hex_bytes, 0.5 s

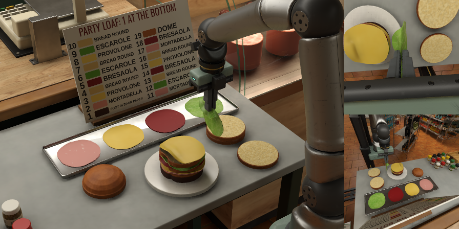R 96 886 1295, 0 100 1, 85 0 53, 3. Camera 1070, -1 58 82, 100 1 0

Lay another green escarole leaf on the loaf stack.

7677A47DC800800800F4C
